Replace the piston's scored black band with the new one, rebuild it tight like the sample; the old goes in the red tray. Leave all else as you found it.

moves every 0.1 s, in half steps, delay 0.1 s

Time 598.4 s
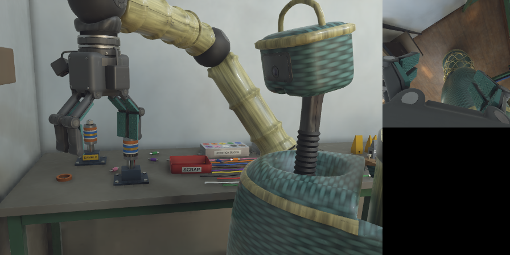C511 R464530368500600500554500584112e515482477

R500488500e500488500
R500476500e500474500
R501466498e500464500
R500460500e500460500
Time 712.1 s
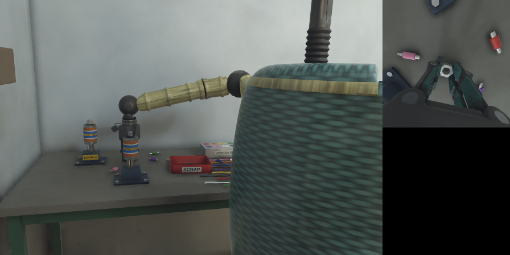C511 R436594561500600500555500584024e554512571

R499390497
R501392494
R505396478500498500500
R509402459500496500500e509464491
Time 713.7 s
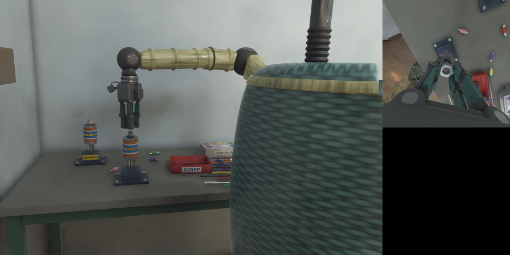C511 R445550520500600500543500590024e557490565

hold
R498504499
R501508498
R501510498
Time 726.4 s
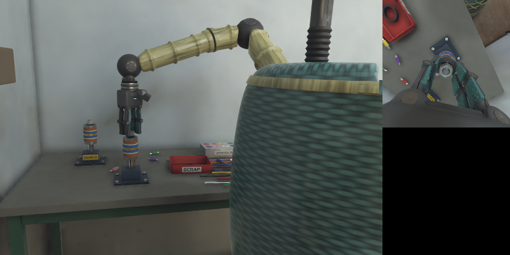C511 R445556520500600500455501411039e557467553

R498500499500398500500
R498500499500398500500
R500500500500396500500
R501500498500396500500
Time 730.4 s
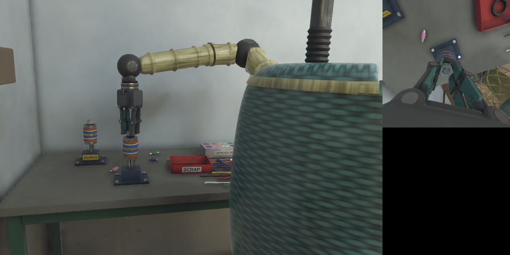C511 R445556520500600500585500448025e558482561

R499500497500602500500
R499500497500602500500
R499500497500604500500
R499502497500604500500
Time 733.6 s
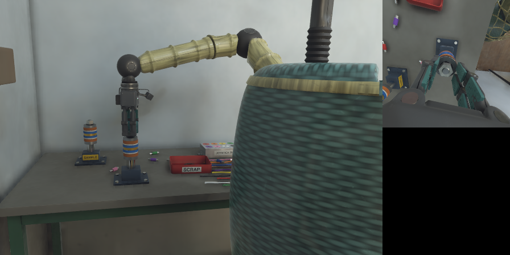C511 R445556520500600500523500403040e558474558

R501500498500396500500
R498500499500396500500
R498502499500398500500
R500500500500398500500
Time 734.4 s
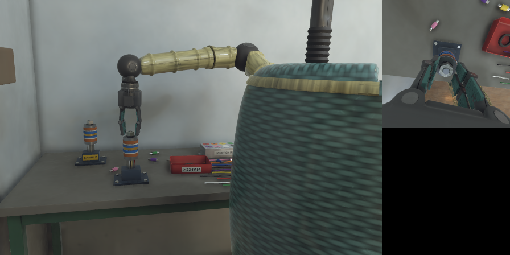C511 R445556520500600500599500515040e558485563

R501500498500396500500
R500500500500396500500
R500498500500396500500
R501500498500404500500
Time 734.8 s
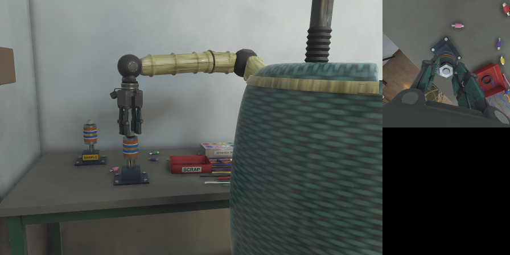C511 R445556520500600500558500581040e557491565

R500500500500422500500
R500500500501446498500
R499500497502474501500
R499500497
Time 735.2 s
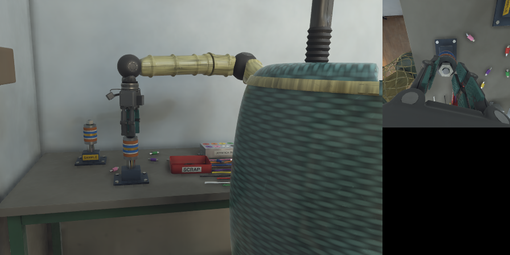C511 R445556520500600500510500599040e557494567

R501498498500500500500
R500498500500502500480
hold
R498500499500500500500
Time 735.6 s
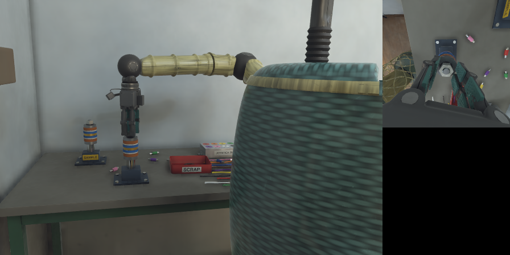C511 R445556520500600500510500600026e557494567

hold
hold
R500500500500500500493
R500500500500500500504
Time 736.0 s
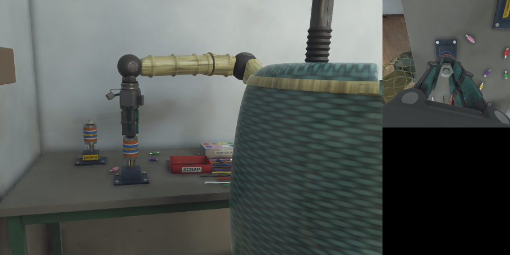C511 R445556520500600500509500600025e557494567

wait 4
R501500498500544500500
R501500498500588500500e500486496
R501500498498602499500
R501500498498604499500
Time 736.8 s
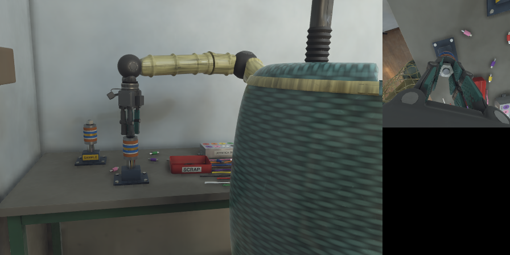C511 R445556520500600500542500591025e557493566

R499500497500604500500
R499500497500604500500
R499500497498604499500
R499500497498602499500
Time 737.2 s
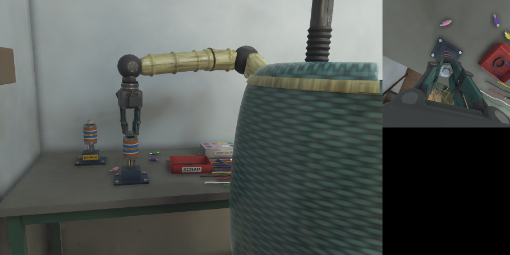C511 R445556520500600500594500534025e557487564

R499500497500602500500e500480491
R499500497500604500500
R499500497500604500500
R499500497500604500500
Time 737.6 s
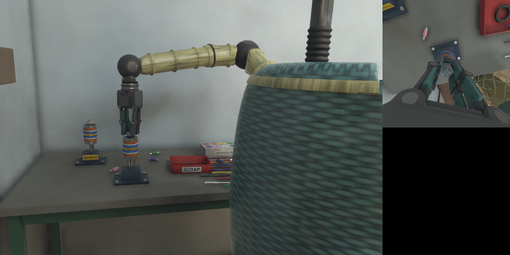C511 R445556520500600500590500457025e558482562

R499500497500604500500
R499500497498604499500
R499500497498602499500
R499500497500602500500
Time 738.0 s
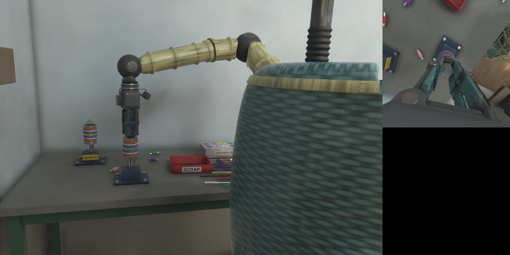C511 R445556520500600500532500405025e558475558

R499500497500604500500
R499500497500604500500
R499500497500604500500
R499500497500604500500
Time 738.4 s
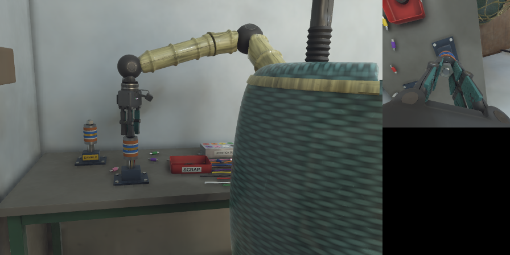C511 R445556520500600500454500411025e557467553

R499500497498606499500e495464472
R499500497498608499500
R499500497500608500500
R500500496500610500500
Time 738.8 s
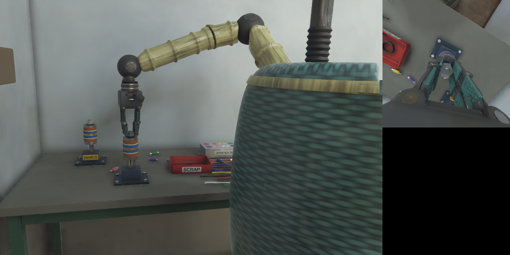C511 R445556520500600500402500482025e556456544

R498502495500604500500
R498502495500584500500
R499502497500560500515
R499500497498532499500
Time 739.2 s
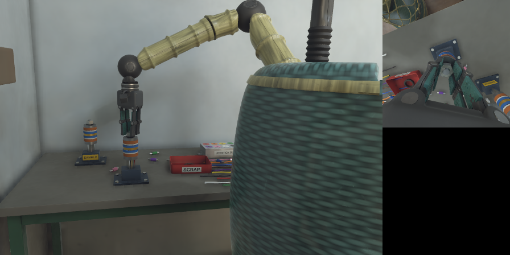C511 R445556520500600500411500546025e554448537

R499498497
hold
R500500500500488500500
R498500499502448501500
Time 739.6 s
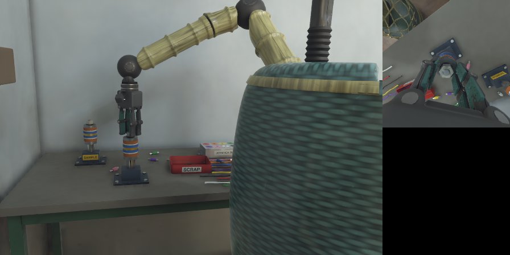C511 R445556520500600500418500557040e553447536

R498500499502410501500
R502500501500394500500
R502500501500392500500
R500500500500392500500
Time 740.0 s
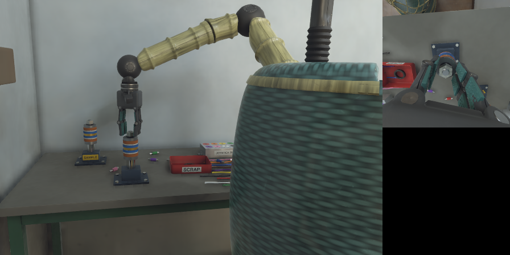C511 R445556520500600500400500493040e556457545

R499500497500392500500
R498500499500392500500
R500500500500392500500
R500500500500394500500
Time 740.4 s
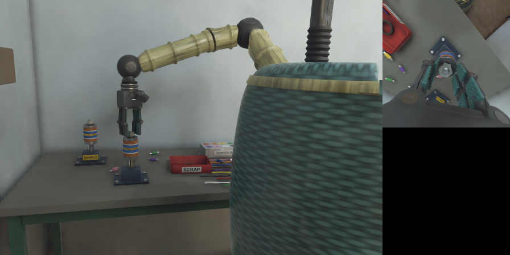C511 R445556520500600500430500429040e557464551

R501500498500396500500
R501500498500396500500
R500500500500398500500
R498500499500396500500
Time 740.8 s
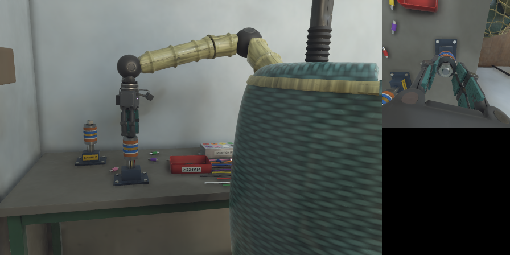C511 R445556520500600500513500401040e557474558

R498500499500396500500
R500500500500398500500e501538519
R501500498500398500500
R501502498500396500500
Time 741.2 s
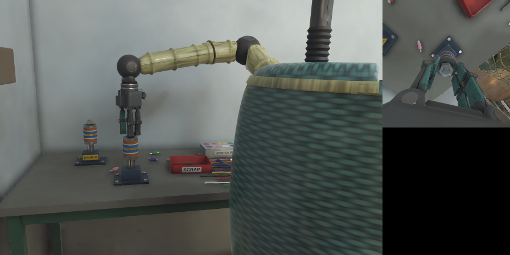C511 R445556520500600500574500432040e557480561

R500500500500396500500
R500500500500398500500
R498498499500398500500
R499500497500396500500
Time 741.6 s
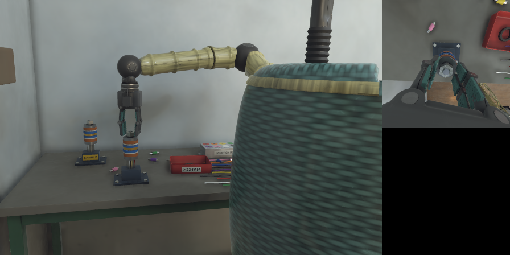C511 R445556520500600500599500515040e557488564

R499500497500396500500
R500500500500396500500
R500498500500396500500
R501500498500406500500e497526510
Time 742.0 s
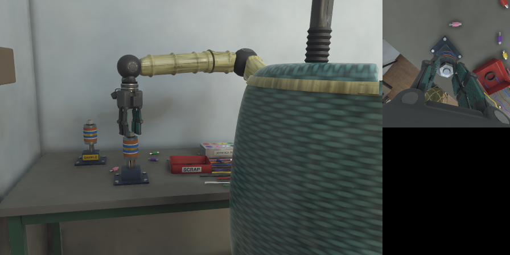C511 R445556520500600500566500575040e557491565

R501500498502422501500
R500502500502446501500
R500500500500474500500
hold
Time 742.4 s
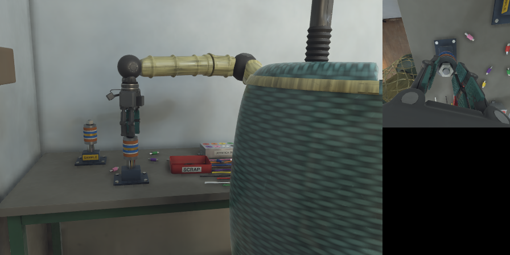C511 R445556520500600500510500599040e557496567

hold
R499500497500500500460
hold
hold
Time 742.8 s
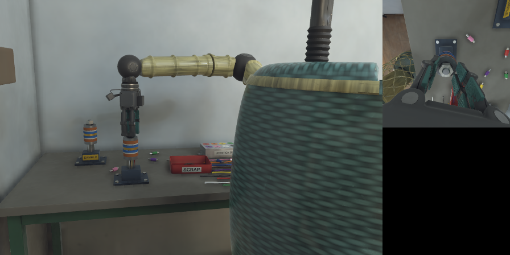C511 R445556520500600500509500600034e557496567

hold
hold
hold
R501498498500544500500
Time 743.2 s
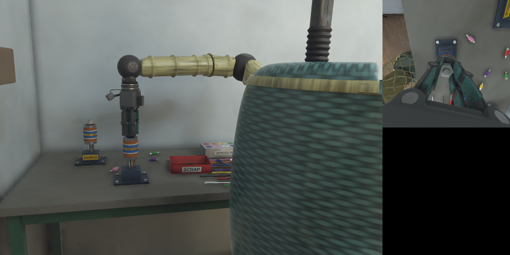C511 R445556520500600500509500600025e557496567

R501498498500586500500
R501498498500598500500
R499498497500598500500
R499498497500598500500
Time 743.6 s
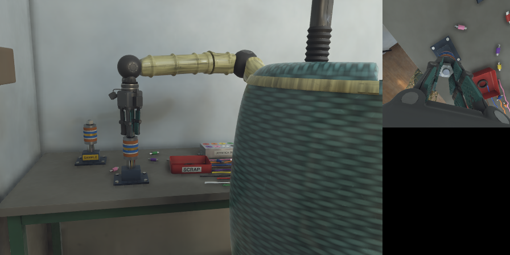C511 R445556520500600500564500577025e557492566

R499498497500600500500e501484494
R501498498498600499500
R501498498498598499500
R499500497500598500500
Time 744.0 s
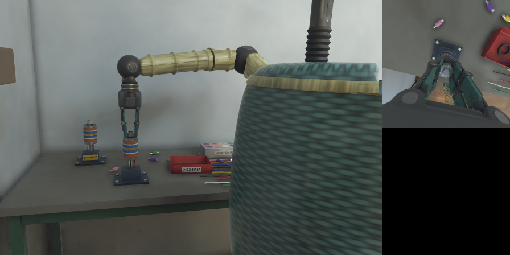C511 R445556520500600500599500511025e557488564

R499500497500600500500
R499500497500600500500
R499500497500598500500
R499500497500598500500
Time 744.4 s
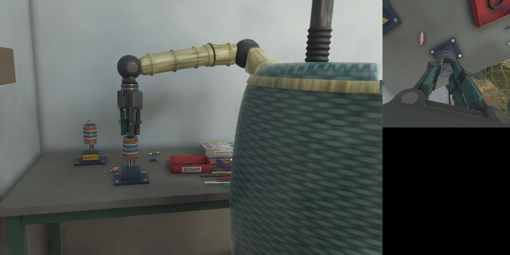C511 R445557520500600500579500439025e557482562

R499500497500598500500
R499500497500600500500
R499500497500600500500
R499500497500598500500e500474484
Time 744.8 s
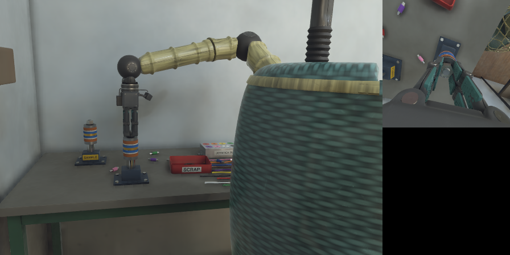C511 R445557520500600500515500401025e557475558

R499500497500598500500
R499500497500600500500
R499500497498600499500
R499500497498600499500
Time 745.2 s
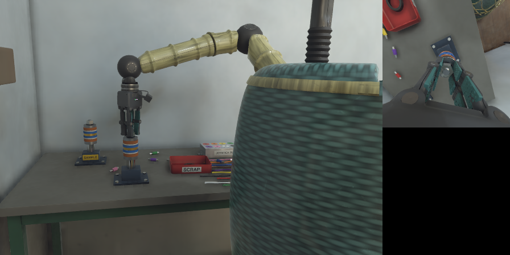C511 R445557520500600500436500423025e557466552

R499500497500594500500
R499500497500570500500
R499500497500546500500
R499500497500534500500
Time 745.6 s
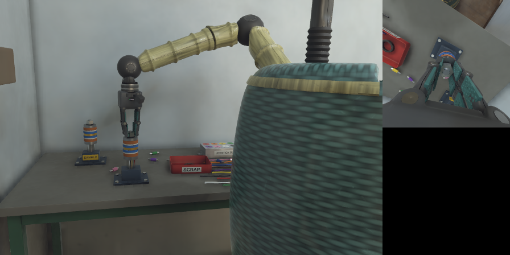C511 R445557520500600500407500464025e556461548

R499500497500532500500
R499500497500532500500
R499500497500530500500
R499500497500522500500
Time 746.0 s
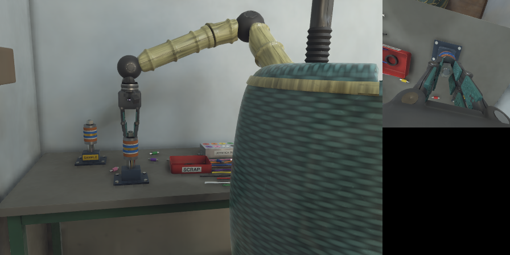C511 R445557520500600500401500488025e556457546

R499500497500516500500
R499500497500512500500
R499500497500512500500
R499500497500512500500
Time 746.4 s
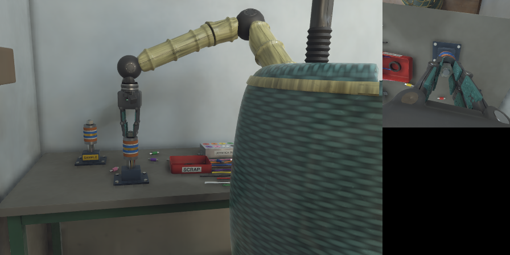C511 R445557520500600500400500499025e556456544

R499500497500512500500
R499500497500512500500
R499500497500512500500
R499500497500512500500
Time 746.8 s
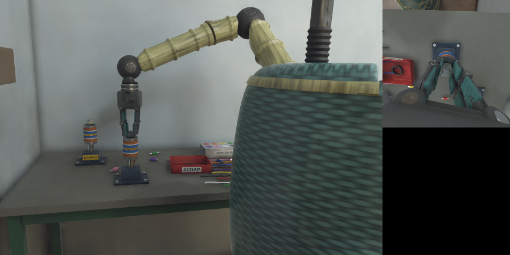C511 R445557520500600501400500507025e555455543

R499500497500512500500
R499500497500512500500
R499500497500512500500
R499500497500512500500
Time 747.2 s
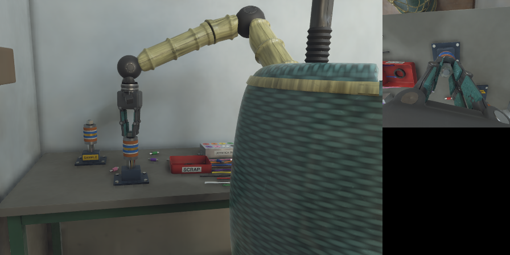C511 R445557520500600501401500515025e555453542

R499500497500512500500
R499500497500512500500
R499500497500512500500
R499500497500512500500
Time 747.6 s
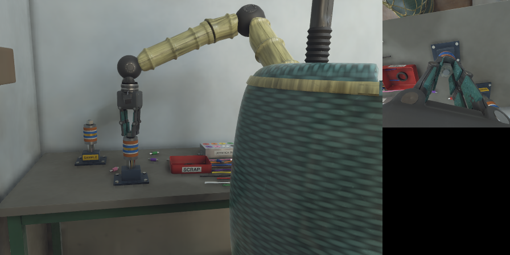C511 R445557520500600501403500523025e555452541

R499500497500512500500
R499500497500512500500
R499500497500512500500
R499500497500514500500
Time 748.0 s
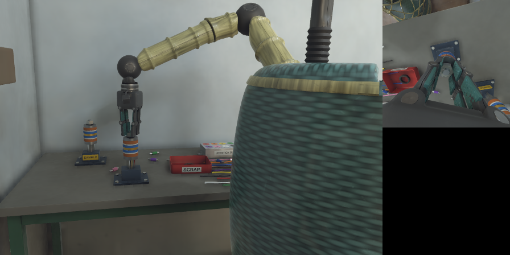C511 R445557520500600501404500529025e555452540

R499500497500514500500e500500500
R499500497500514500500
R500500500500498500500
hold
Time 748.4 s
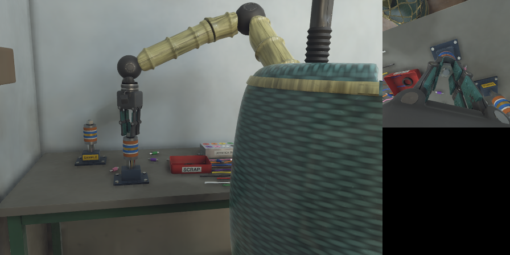C511 R445557520500600501406500535025e554451540

hold
hold
hold
R499500497500498500525
hold
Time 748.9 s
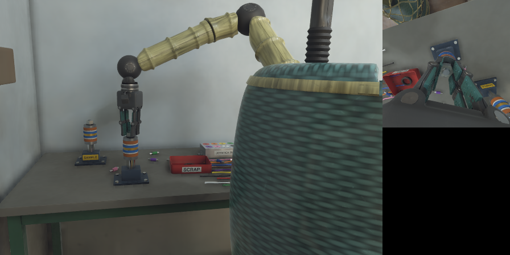C511 R445557520500600501406500533025e555452541

hold
R500498500
R500492500500500500540
R500472500500500500540
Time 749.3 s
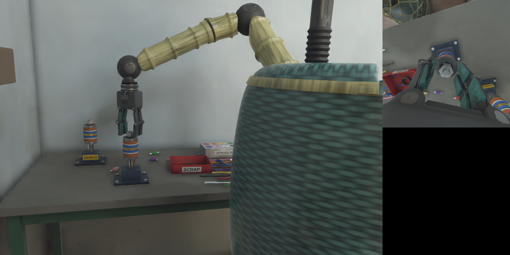C511 R445557520500600501405500533050e555452541

R506448497500500500540
R521428486500500500527
R542422477
R563436468
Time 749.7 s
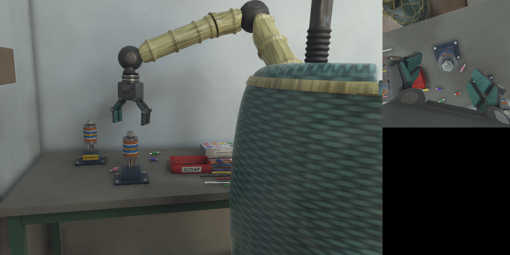C511 R447546519500600500406500533111e560448539

R576452462
R579460459
R576464462
R560474469
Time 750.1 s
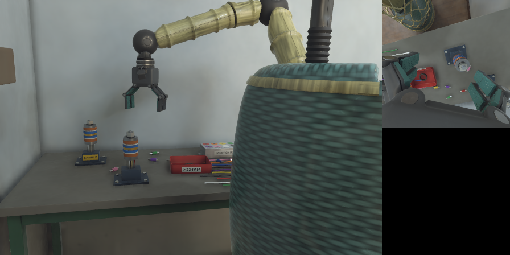C511 R463534511500600501406499533112e576443537

R538484480e534506509
R516494491e514512512
Re502506505
hold
